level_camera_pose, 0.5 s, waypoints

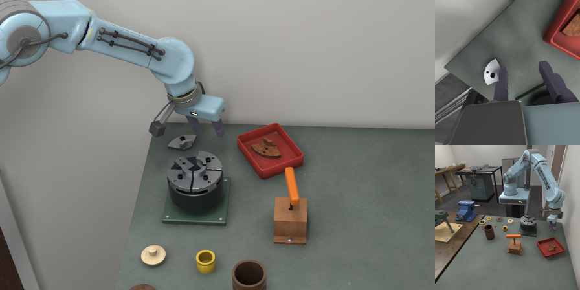R -90 1004 1157, 21 97 11, 86 -13 -49, 48. Camera 1058, -3 68 74, 100 5 0
R478751539521597511586487451048

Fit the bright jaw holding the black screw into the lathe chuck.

R466754544521597512548501412048
